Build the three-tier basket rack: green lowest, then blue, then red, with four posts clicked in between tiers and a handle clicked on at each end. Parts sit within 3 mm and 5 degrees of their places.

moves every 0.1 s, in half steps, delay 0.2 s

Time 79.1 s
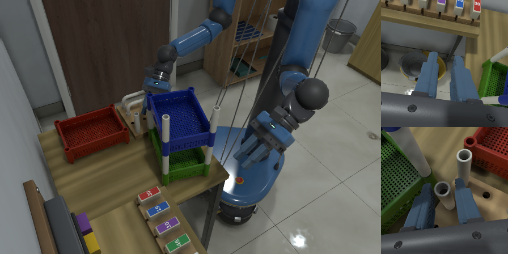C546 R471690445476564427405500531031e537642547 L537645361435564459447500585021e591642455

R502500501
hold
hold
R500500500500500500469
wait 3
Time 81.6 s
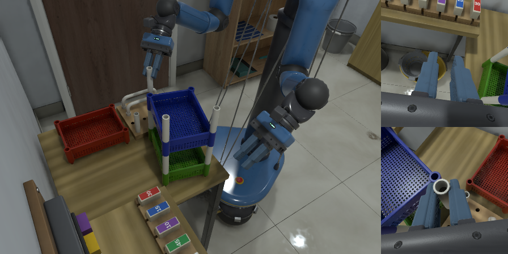C546 R473640443480564426403500526018e530640538 L537645361435564459447500585021e591642455

R503476453500498500500
R501494459
R500500477
R500498494
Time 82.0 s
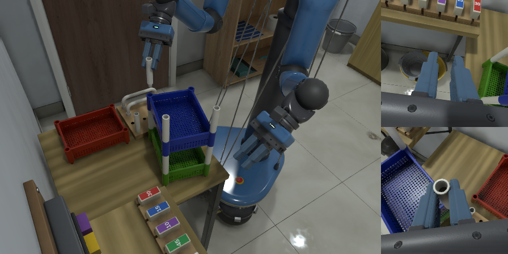C546 R474631433483565426403500523018e525637529 L537645361435564459447500585021e591642455

hold
hold
R501514502498500501500
R499526502496500501500
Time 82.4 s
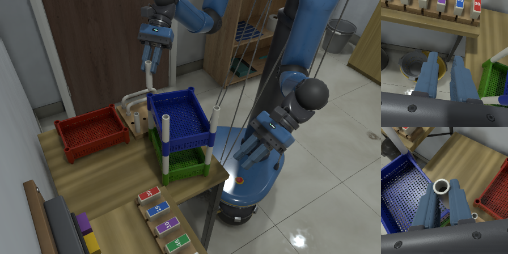C546 R474631431482564426403500523018e524637529 L537645361435564459447500585021e591642455

R500528500
R500524500
R501522502
R500522500
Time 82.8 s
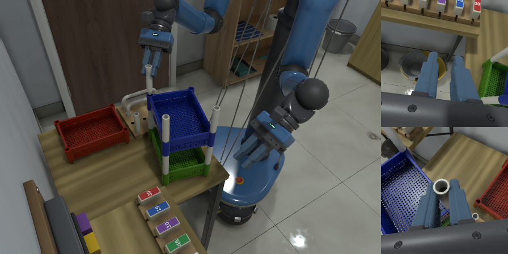C546 R474636431482563424403500523018e527638532 L537645361435564459447500585021e591642455

R500528500
R500534500
R501536502
R500534500
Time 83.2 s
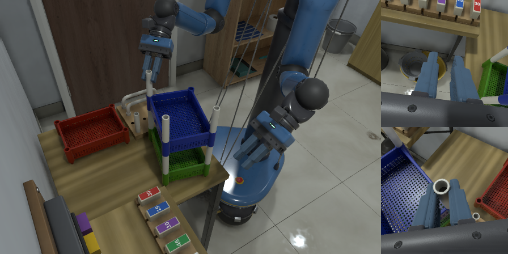C546 R474639431482562423403500523018e528638534 L537644361435564459447500585021e591642455

R501520498
R500506500
R500504500
R502502501
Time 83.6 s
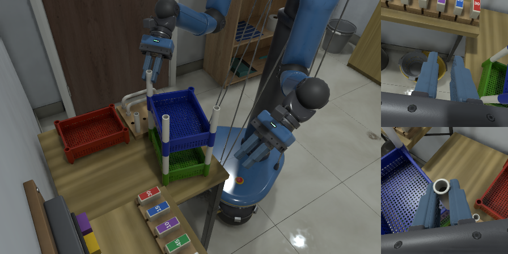C546 R474640431482561423403500523018e528639534 L537645361435564459447500585021e591642455

hold
hold
hold
hold
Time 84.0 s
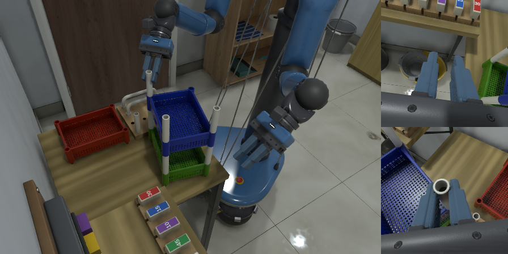C546 R474640431482562424403500523018e528639534 L537645361435564459447500585021e591642455

R500502500502498501513
hold
L500500500
hold
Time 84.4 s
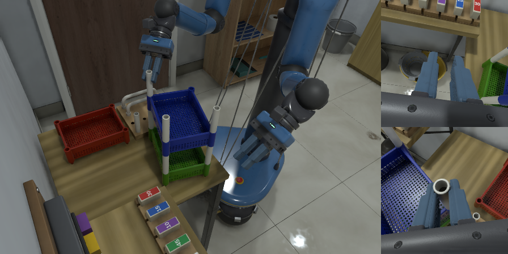C546 R474640431482562424403500523018e528639534 L537645361435564459447500585021e591642455

hold
R500498500500500500500
hold
hold
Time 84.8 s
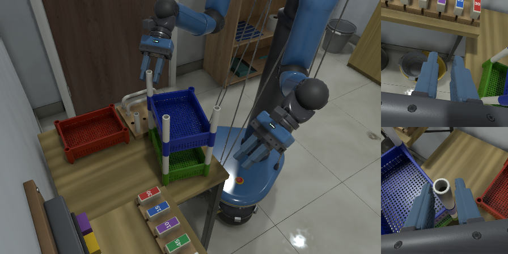C546 R474640431482563424403500522031e528638533 L537645361435564459447500585021e591642455

R503486518
R507474533
R507478533
R503490526
R496518528
